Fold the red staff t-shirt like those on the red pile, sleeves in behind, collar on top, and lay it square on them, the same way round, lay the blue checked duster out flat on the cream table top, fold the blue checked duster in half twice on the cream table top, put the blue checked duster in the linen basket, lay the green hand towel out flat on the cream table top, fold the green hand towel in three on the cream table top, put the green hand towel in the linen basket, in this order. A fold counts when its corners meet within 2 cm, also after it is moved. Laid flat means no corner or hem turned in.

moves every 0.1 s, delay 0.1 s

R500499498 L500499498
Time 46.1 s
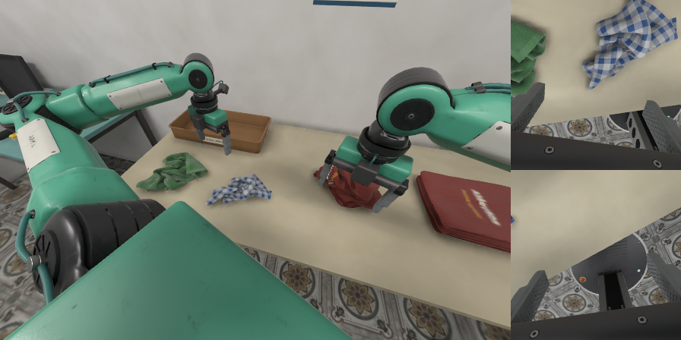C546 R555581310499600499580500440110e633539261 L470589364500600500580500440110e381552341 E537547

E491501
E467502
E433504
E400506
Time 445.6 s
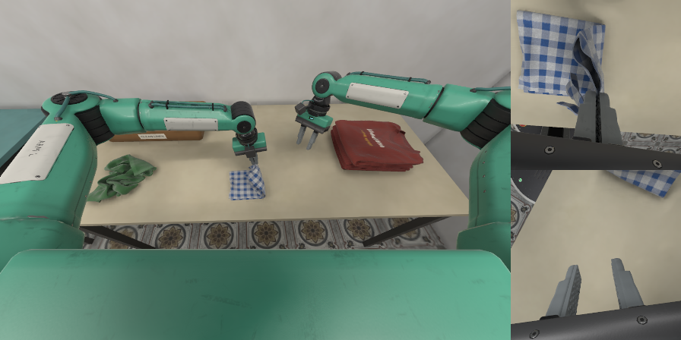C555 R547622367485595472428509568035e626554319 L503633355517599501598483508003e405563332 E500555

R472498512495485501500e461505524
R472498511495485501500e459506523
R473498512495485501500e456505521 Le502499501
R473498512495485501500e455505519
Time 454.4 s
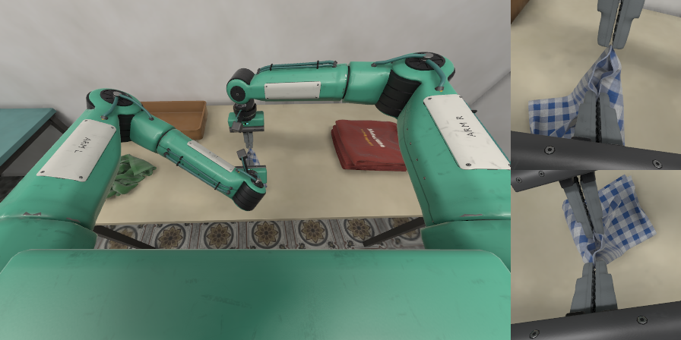C555 R497617360506600493400506501002e582546338 L498631353498549587600498504003e421564337 E500555

R499496493505500501500 L499498498509499502500e511502502
R499496495503500500500 L499499498507499501500
R499497497502500500500
hold
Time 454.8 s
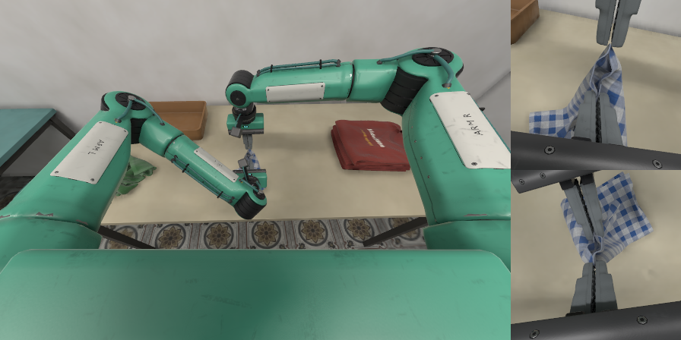C555 R496616358505600499400505501002e583544337 L497630353495537593600500505003e426566338 E500555

hold
hold
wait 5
L500499499500500500509
hold
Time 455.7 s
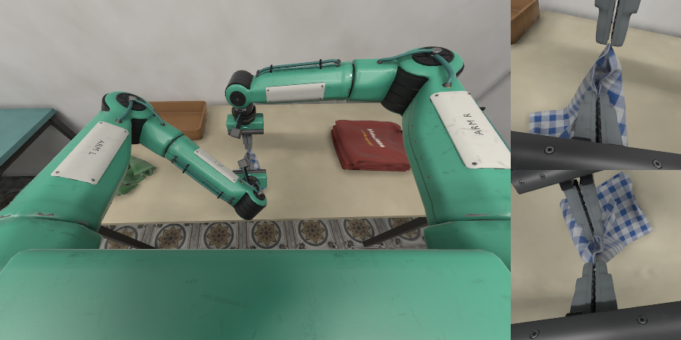C555 R496616358505600500400505501002e583544337 L497630353495538593600500505003e426567337 E500555

L500499499500500500509
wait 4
L500501498
L500503498
L500505498
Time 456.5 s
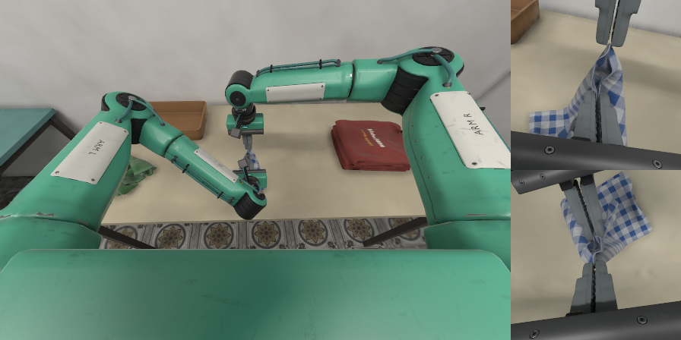C555 R496616358505600500400505501002e583544337 L497631353495538592600500505003e426567337 E500555

L500506497
L500507497
L499507497
L499507496
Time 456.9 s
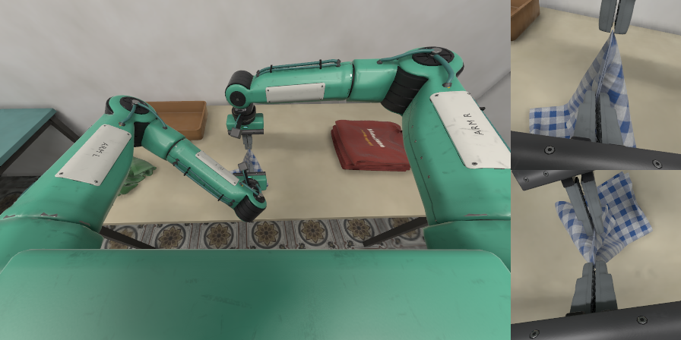C555 R496616358505600500400505501002e583544337 L497633352495538593600500505003e426569337 E500555

L499507496
L500508496e503503500
L499507497
L499505497
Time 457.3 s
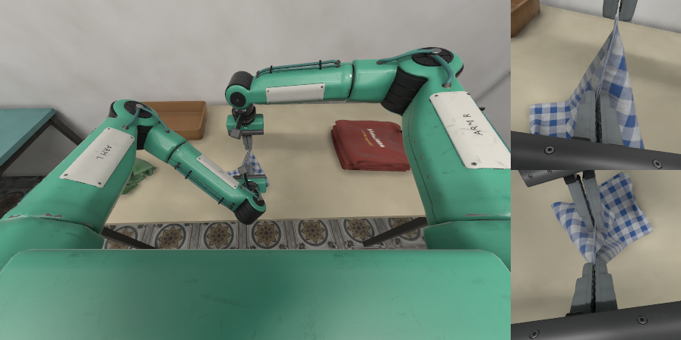C555 R496616358505600500400505501002e583544337 L497636351496537593600500505003e427571337 E500555

L499504498
R500498499 L500503498
hold
hold
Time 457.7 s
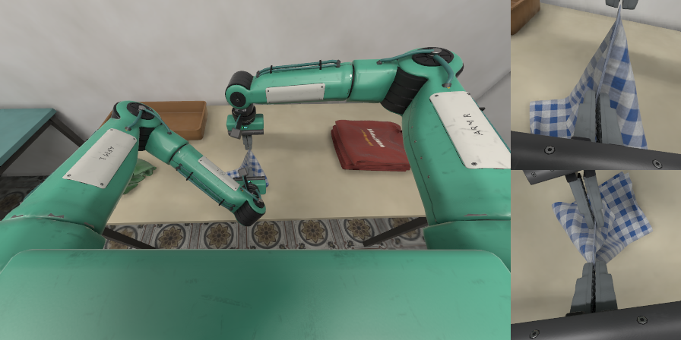C555 R496616358505600500400505501002e583544337 L497638351495537593600500505003e428572337 E500555

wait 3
L499502498
L499503498
L499505498
L499507497
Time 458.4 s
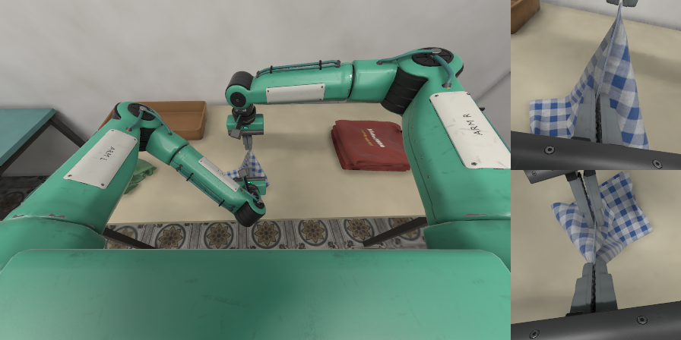C555 R496616358505600500400505501002e583544337 L497638351496537593600500505003e428573337 E500555

L499508496
L498507497
L499506497
L499506497
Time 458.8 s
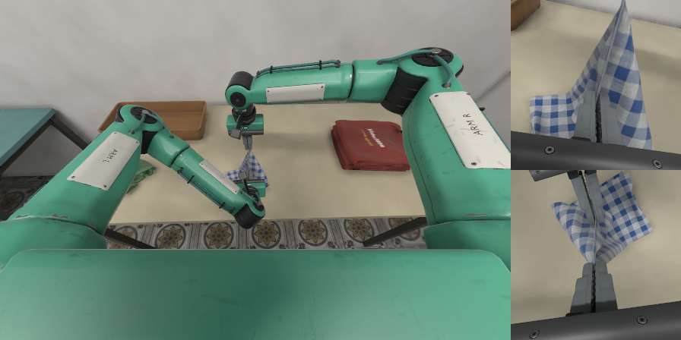C555 R496616358505600500400505501002e583544337 L497641350495537593600500505003e428575336 E500555

L499505497
L499504497
hold
hold
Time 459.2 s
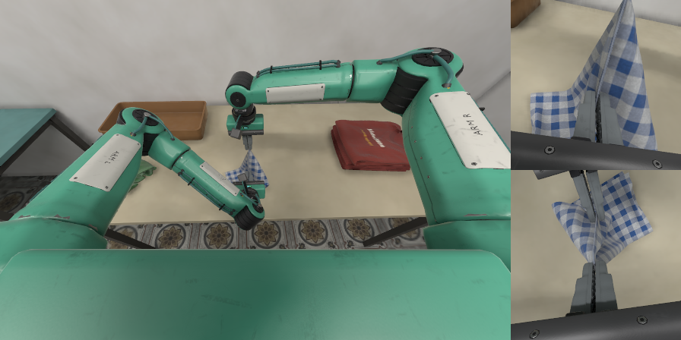C555 R496616358505600500400505501002e583544337 L496643350495537593600500505003e428577336 E500555

L500501499
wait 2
L499502498
L499503498e501500500
L499505497e502501500
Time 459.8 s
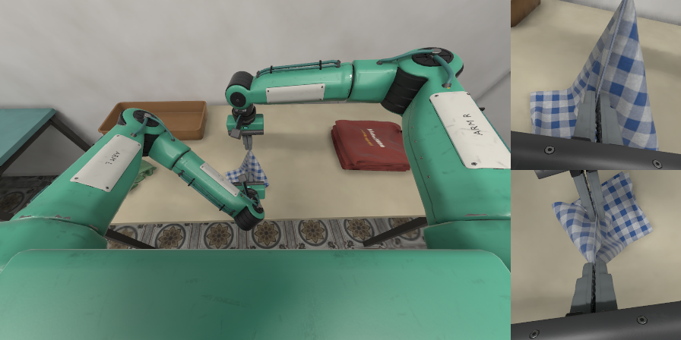C555 R496616358505600500400505501002e583544337 L496644349495537593600500505003e428577336 E500555

L499507497
L499508497
L499507497
L499505497
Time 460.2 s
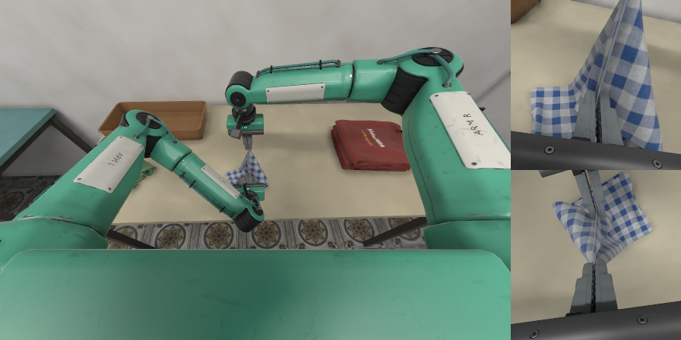C555 R496616358505600500400505501002e583544337 L496646349495537593600500505003e429578336 E500555

L499504497
hold
hold
hold
L500500498500500500490
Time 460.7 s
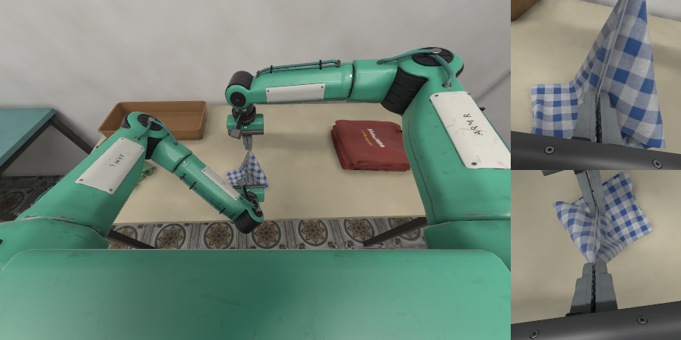C555 R496616358505600500400505501002e583544337 L496648348495537593600500505003e429579336 E500555

hold
hold
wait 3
R500499501499499500500 L501499498496500500500
R500500503498497500500 L502497498493499499500
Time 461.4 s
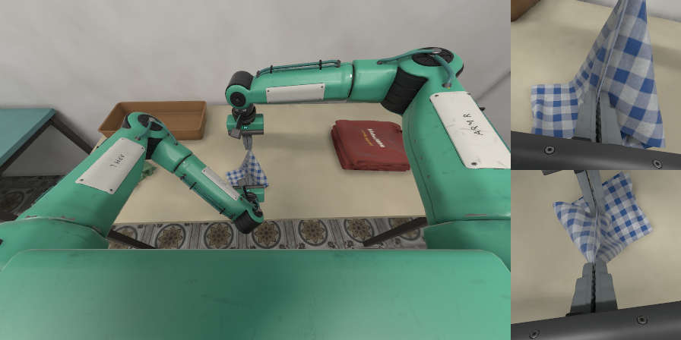C555 R496616358505600500400505501002e583544337 L496648348495537593600500505003e429579336 E500555

R499501505497496500500 L503495497490497498500e493493501
R499502506496496500500 L504494496487496498500e492492501
R499503506495496500500 L505493495486496497500e490493500
R499504507495496500500 L505492495487497497500e490495499
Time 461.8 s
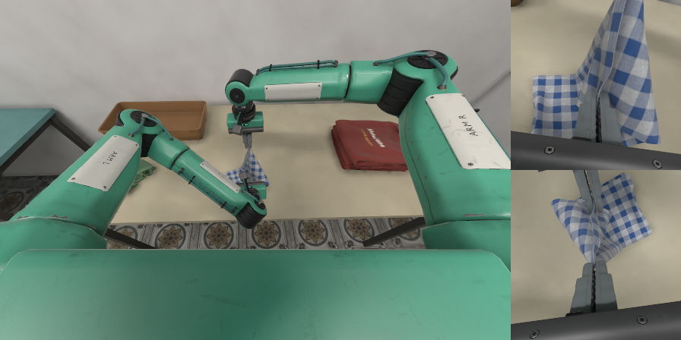C555 R496617360505600496400505496002e582546338 L497646347493550586600498509003e426577336 E500555

R499504507496495500500 L505493494487497497500e491496499
R500503507496495500500 L505493494487496497500e492495500
R499503506496495500500 L506492494486496497500
R499503506495496500500 L506491495486496497500
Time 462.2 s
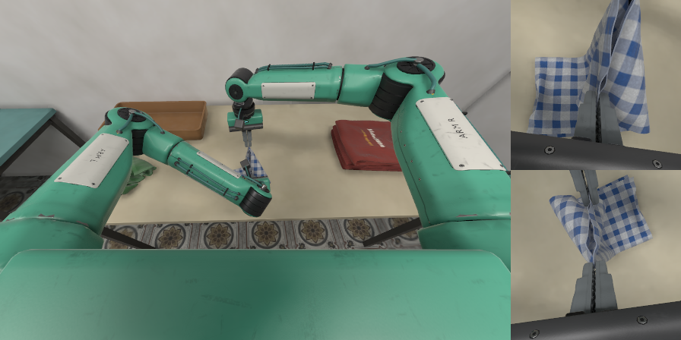C555 R496619364506599489401505489002e579549338 L499643345492566574599496515003e423575336 E500555

R499503507495496500500 L505489495487496497500
R500503507496495500500 L505488496487497497500
R499503507496495500500 L505487496487497498500
R499503507496496500500 L505487496487496498500e497494500
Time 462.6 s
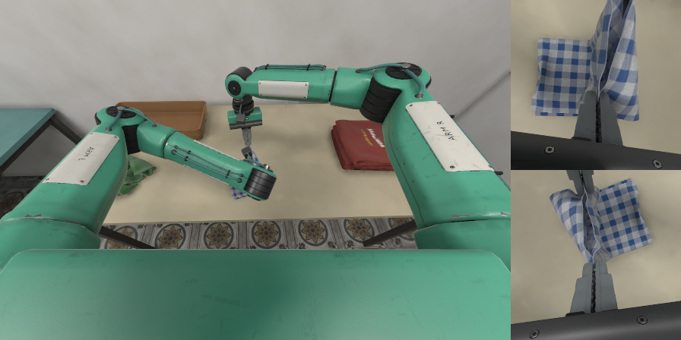C555 R495620367507598482402504481002e576552339 L502639343491581559598496520003e420574335 E500555

R500504507496496500500 L505487497487496497500e496493500
R500503507497495500500 L505486499486496497500
R499503508498495500500 L504485502486496497500
R499503508498495501500 L503485504487496497500
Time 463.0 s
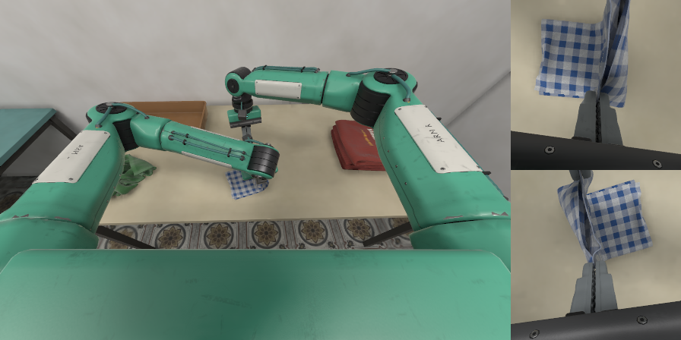C555 R495622371508597477403502475002e572554339 L504634343492591541596497527003e418571335 E500555

R499503507498495501500 L503486504488496498500
R500503506499495501500 L503487503489496498500
R500502505499496500500e490501500 L503489502491497498500
R500501504 L502492501494498499500
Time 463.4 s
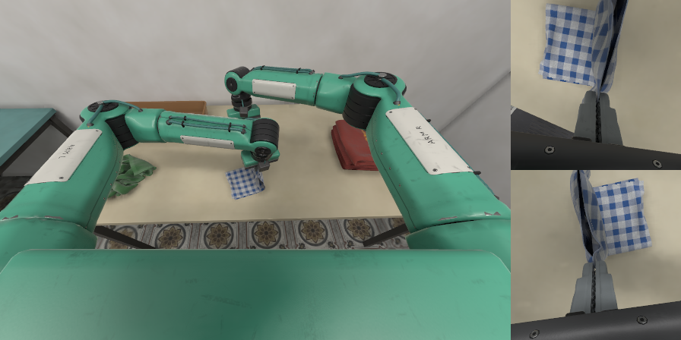C555 R494624374509596475405500468002e568556339 L505628345493597523594499533003e416570335 E500555

R500499501500499500500 L501495500497499500500
R500499499
hold
L500499499
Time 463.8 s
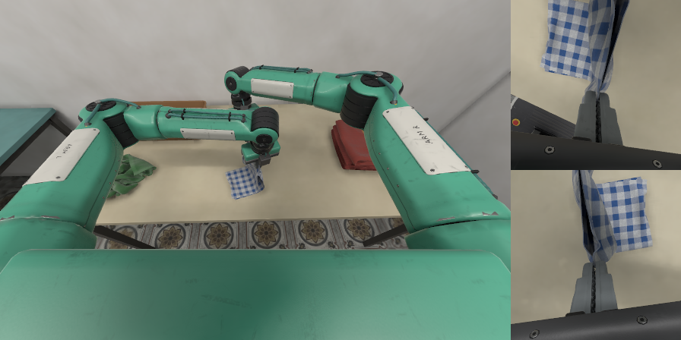C555 R494624376510596474406500466002e567556339 L506625345494598517594500535003e416569335 E500555

hold
R501499498 L501500498
R503499497 L502500497 B502502500
R504499496 L504499496 B503504500
R504499496 L505499496 B504505500
R505500495 L506499494 B505506500
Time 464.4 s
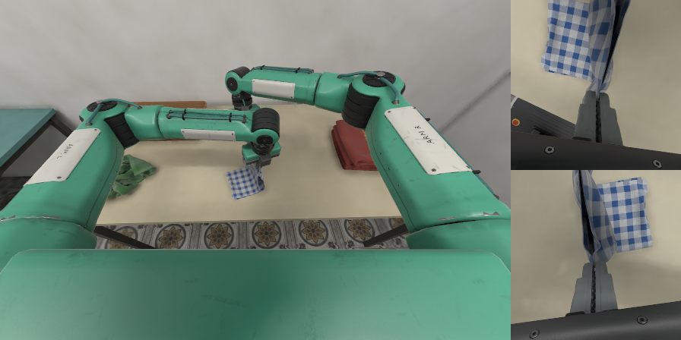C555 R495624375510596474406500466002e567556340 L506625345494598517594500535003e417570336 E500555

R508499493 L507499492 B506507500
R509499492 L508499492e508498502 B507508499
R509499491 L509499491 B508509499
R510499490 L511499490 B509511500
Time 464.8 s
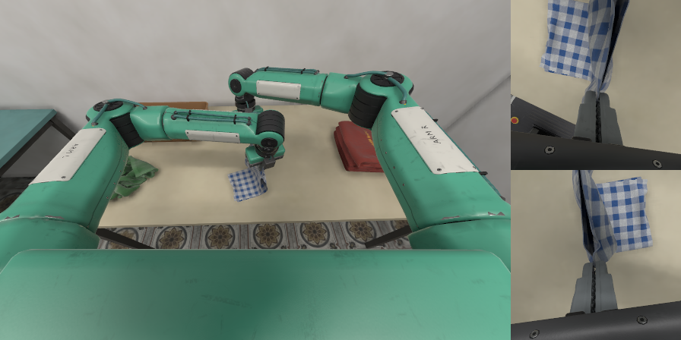C555 R498624373510596474406500466002e572556339 L509625342494598517594500535003e420569336 E500555

R510499490 L511500490 B509511500
R511499490 L511499490 B509512499
R512499489 L512499489 B510512499
R513499488 L512499488 B511513500
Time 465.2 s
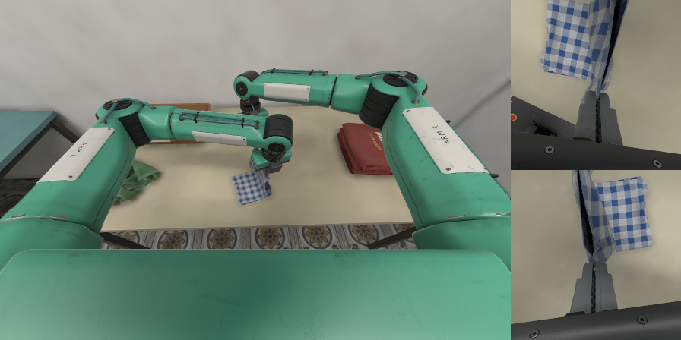C555 R502624369510596474406500466002e579555338 L514625338494598517594500535003e425570337 E500555

R512499489e514497498 L512500488 B511512500
R512500489e513497498 L512500489 B510513499
R511499489 L512499489 B510513499
R511499489 L512498489 B510512500
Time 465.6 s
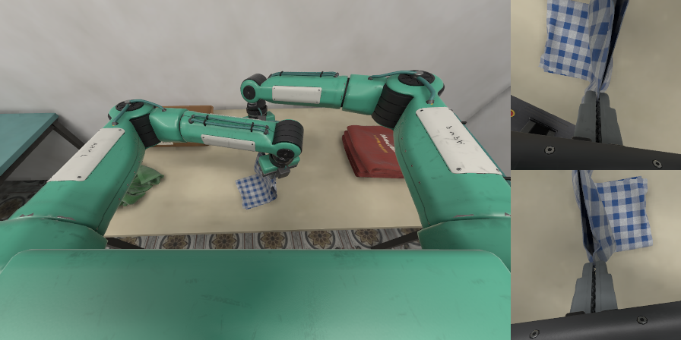C555 R508625364510596474406500466002e585554337 L519626334494598517594500535003e431571337 E500555

R511499489 L511499490 B510511500
R511499490 L511499490 B509511500
R510499491 L510499491 B508510499
R508499491500499500500 L509499491 B508509500
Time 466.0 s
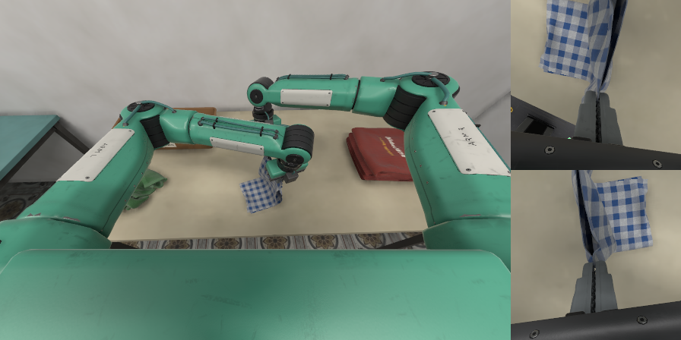C555 R513625360510596474406500466002e591554336 L524626330494598517594500535003e437572338 E500555

R507499492 L508499492 B507508500
R506499494 L506499493 B506507500
R505499495 L505500494 B505506499
R504499495 L504499495 B504505500
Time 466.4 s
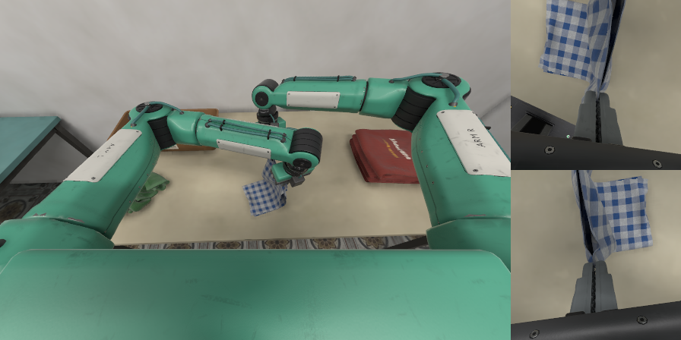C555 R516625357510596474406500465002e595554335 L528626327494598517594500535003e441572338 E500555

R503499496 L503499496 B502504500
hold
hold
hold
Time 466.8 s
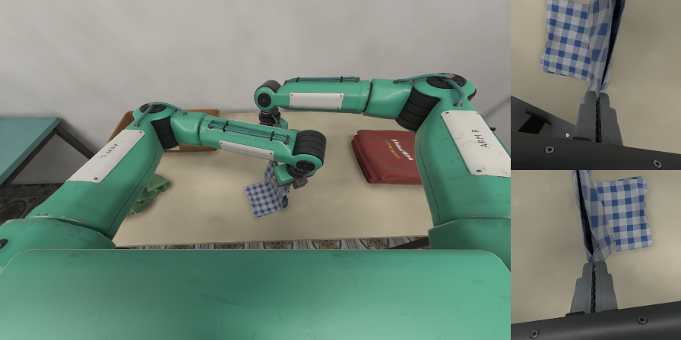C555 R517625356510596474406500465002e597554334 L529626326494598517594500535003e443573337 E500555

R500499499
hold
hold
hold
R504501501499500502500 L504501501500500501500
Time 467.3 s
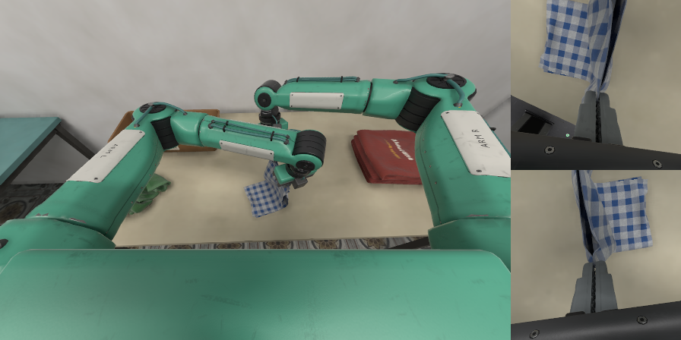C555 R517625356510596474406500465002e597554334 L529626326494598517594500535003e442573338 E500555

R510504503498500505500 L509504503499500502500
R516507505497500508500 L515506505498500504500
R520508506497500510500 L519508506498499505500
R521509507497500510500 L521509507499499504500
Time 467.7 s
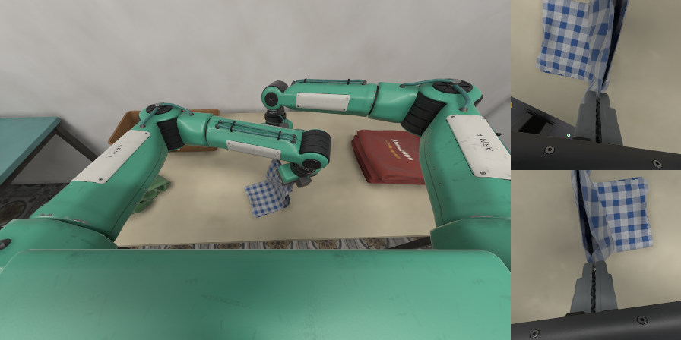C555 R521627358503596471407493465002e602557333 L533628327491598515594504534003e447573337 E500555

R520510507497500509500 L520510507499500503500
R519511507497500507500 L519511507499500502500
R518512506498500507500e514509492 L518512506499500502500
R518512506498500507500 L519512506500500502500
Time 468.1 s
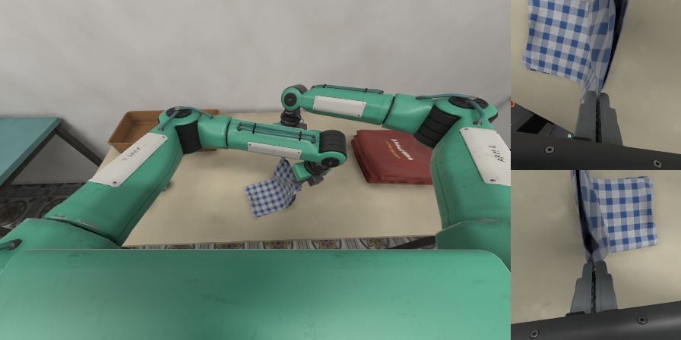C555 R530631361491594467408479466002e612563328 L542632331485598513593510535003e458575336 E500555

R519513506498500507500 L519513506500500502500
R519514506498500506500 L519513506
R519514506498500506500 L518514506500500501500
R517514506498500505500 L517515506e522504492
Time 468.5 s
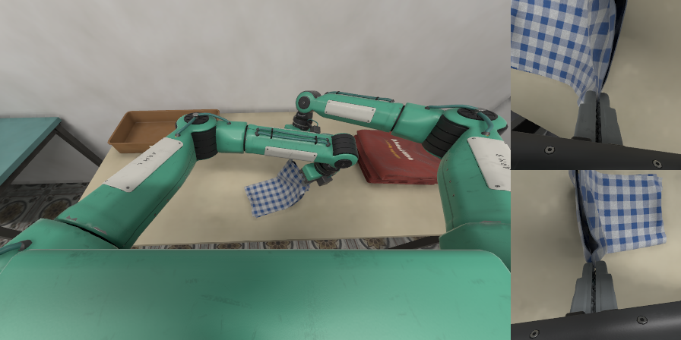C555 R539637364481591464411468467002e618567324 L550638334482598512593513535003e467577333 E500555

R517516505499500503500 L517516506e520504492
R515515505499500503500 L515515506
R514515504499500503500 L514514504
R511511504 L511511503
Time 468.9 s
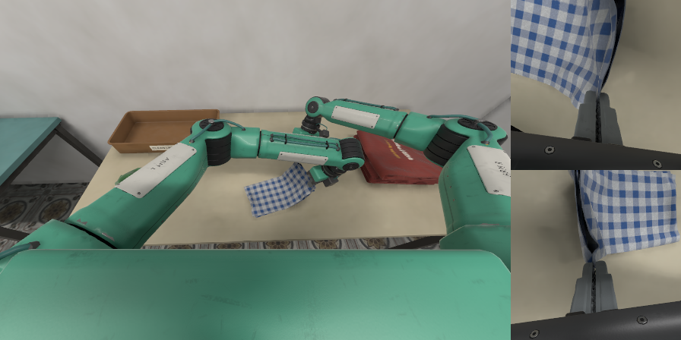C555 R546644367475589461413462468002e621572321 L558646337481597512593514535003e476579329 E500555

R508507502500500501500 L508508502
R504503501
L500500500
hold
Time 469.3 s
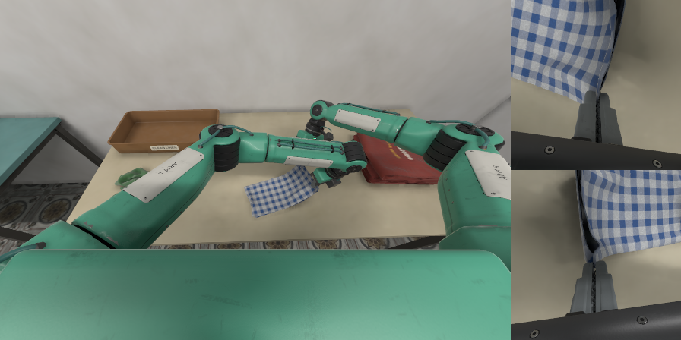C555 R550648369473588461414460468002e621574320 L562649338481598512593514535003e480581327 E500555

hold
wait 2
R498499499
L498498499
R498499499
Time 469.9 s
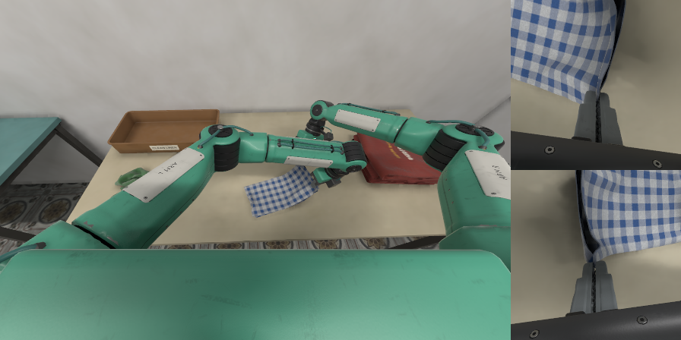C555 R550648369473588461414460468002e621574320 L562650339481598512593514535003e480581327 E500555

hold
hold
hold
R499498499500500500518
hold
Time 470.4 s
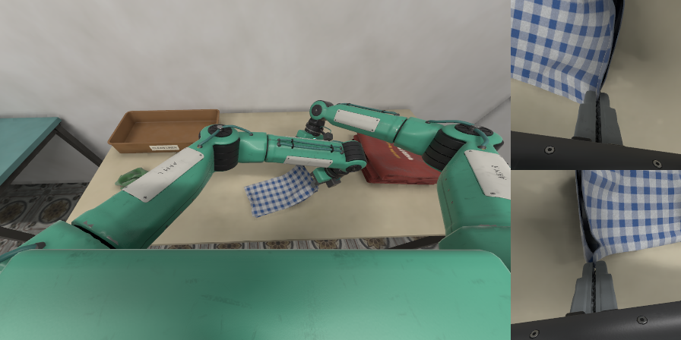C555 R550648369473588461414460468002e621574320 L562649339481598512593514535003e480581327 E500555

hold
hold
hold
hold
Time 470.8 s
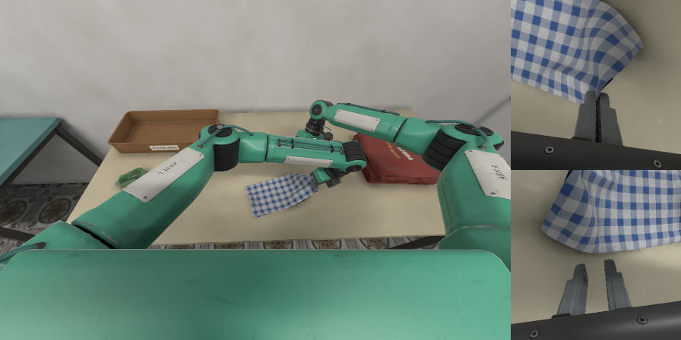C555 R550648369473588461414460468020e621574320 L562649339481598512593514535003e480581327 E500555

R501492502
R504484505e498493503
R505480507e498489504
R504482506
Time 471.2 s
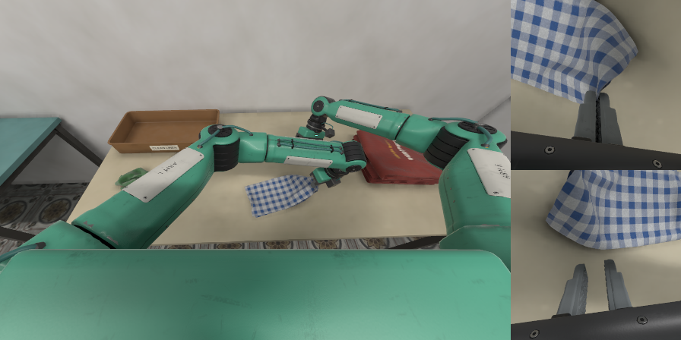C555 R551644371473588461414460468020e621573320 L562650339481598512593514535003e480581327 E500555

R502489504
hold
hold
R499499498
hold
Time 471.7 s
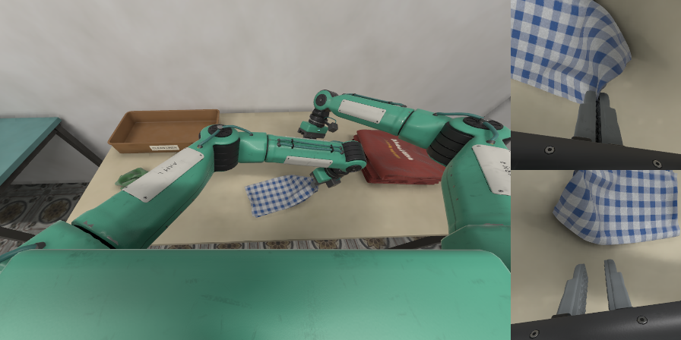C555 R552641373473588461414460468020e621570321 L562649339481598512593514535003e480581327 E500555

Re498512499
Re497521498
Re497525496
Re495525497
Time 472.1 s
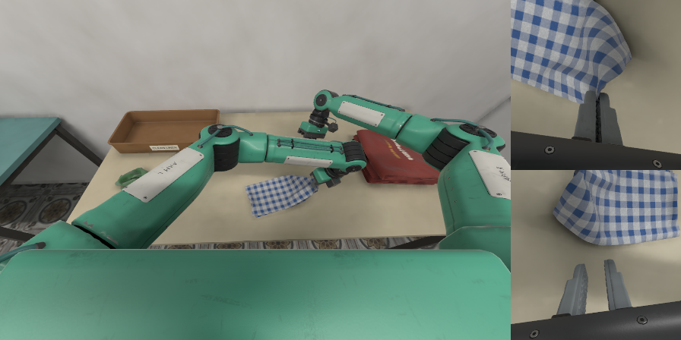C555 R552641372473588461414460468020e622574320 L562649339481598512593514535003e480581327 E500555

Re494526496
R499499499500500500480e493525496
R506499497501501500500e501517493
R515498495502503500500
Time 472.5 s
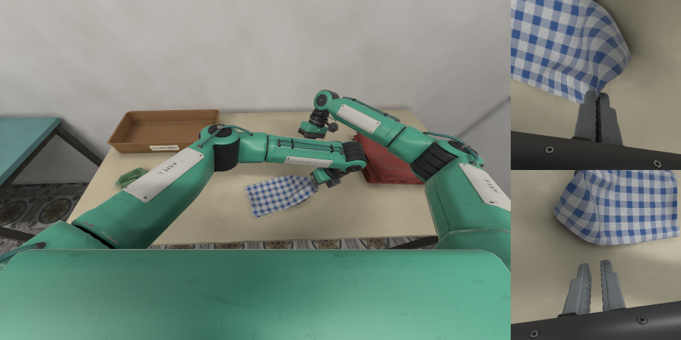C555 R552641372473588461414459468001e620585317 L562649339481598512593514535003e480581327 E500555

R527496493504506501500
R535494491505508501500
R540494490506510501500
R540495489506510501500
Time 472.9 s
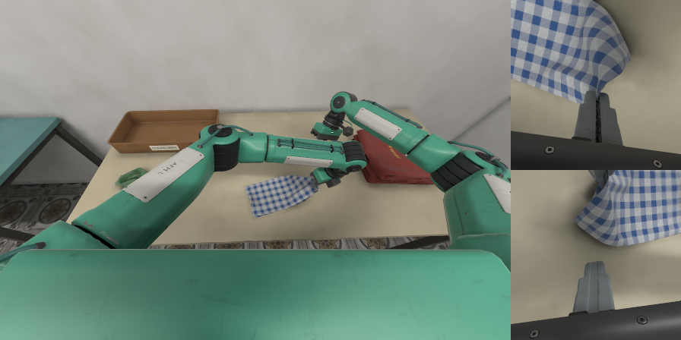C555 R565639370469590469412460474000e630586309 L562649339481598512593514535003e480581327 E500555

R540494490505509501500
R540494490505509501500e528489468
R538495487506509501500
R536497483506510501500
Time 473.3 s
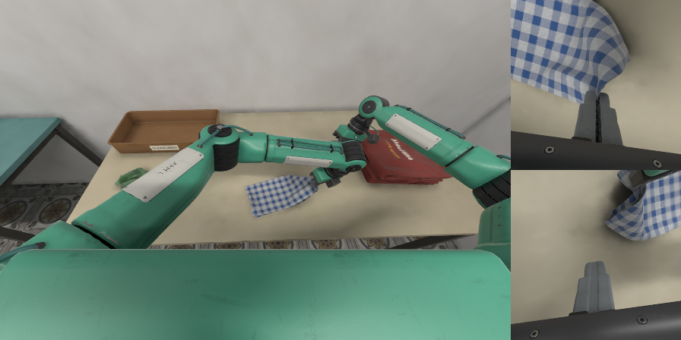C555 R583637366464591482409461484000e644582294 L561649339481598512593514535003e480581327 E500555

R532499478507511501500
R528499474508513501500
R525500470509514502500
R523501468509514502500
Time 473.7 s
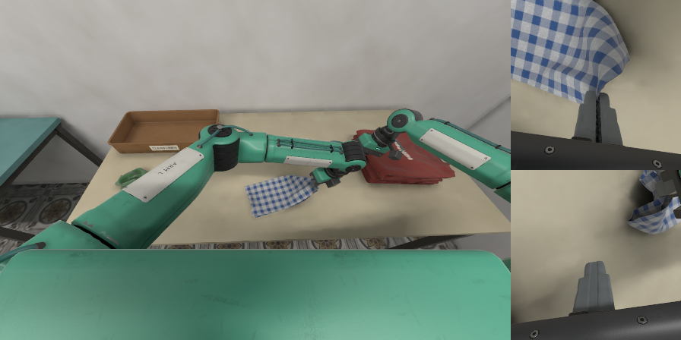C555 R597637356460592499408460496000e656577275 L561650339481598512593514535003e479581327 E500555

R520503466508514502500
R518504467508514502500
R513506468509514501500
R506508469509514501500
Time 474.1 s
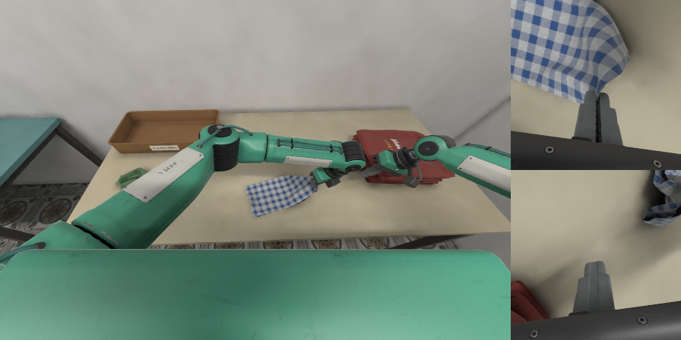C555 R606639343460589519410457510000e664564253 L561650339481598512593514535003e479581328 E500555

R498510470509514501500
R493511472508514501500
R490511474508513502500
R490511477507511502500
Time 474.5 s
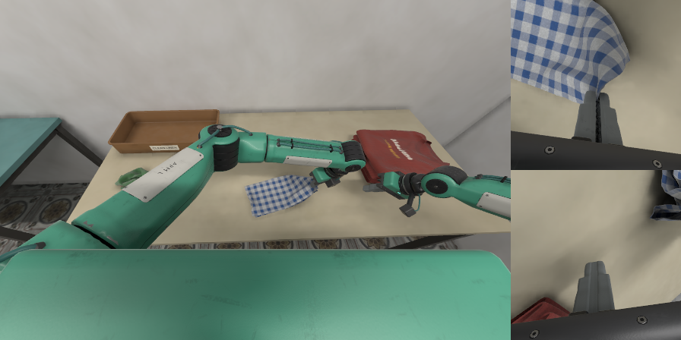C555 R605644331465585539414454523000e665552240 L561650339481598512593514535003e479581328 E500555

R491510479507510501500
R492509480506510501500
R491508482506509501500
R491508482506509501500
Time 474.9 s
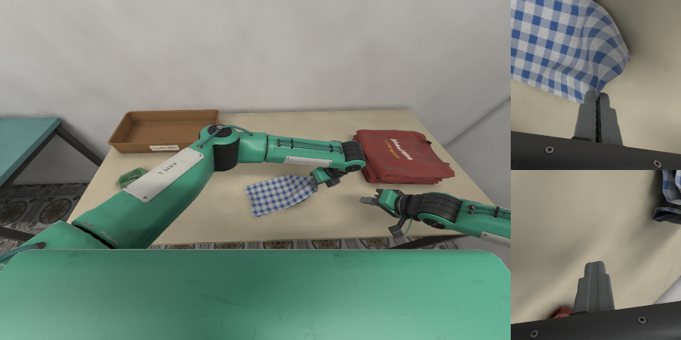C555 R602649322469580551420449531000e665547236 L561650339481598512593514535003e479581328 E500555

R491509482506510501500
R491509481506510501500
R488508481507510501500
R481508483506509501500
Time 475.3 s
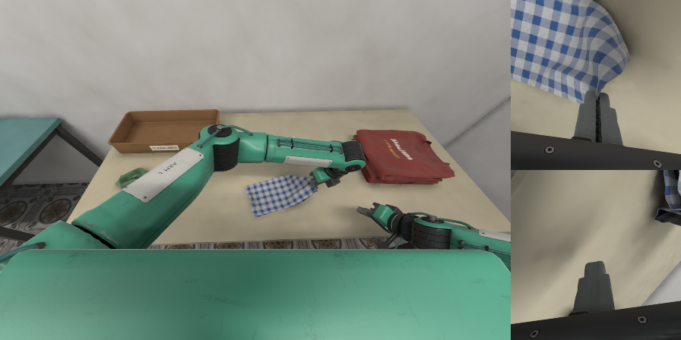C555 R598653314477575562425445538000e665550234 L561650339481598512593514535003e479581328 E500555

R473507486505508501500
R466506490
R461505494501501500500
R457504497
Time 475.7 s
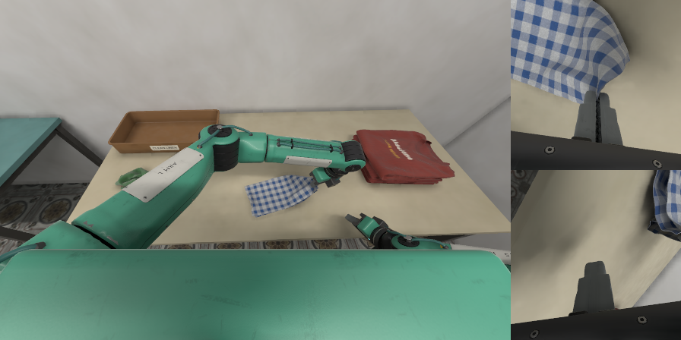C555 R586656309482571568430442541000e665559242 L561650339481598512593514535003e479581328 E500555

R455504498
R455504498
R455503499e482542542
R455503499e477542543
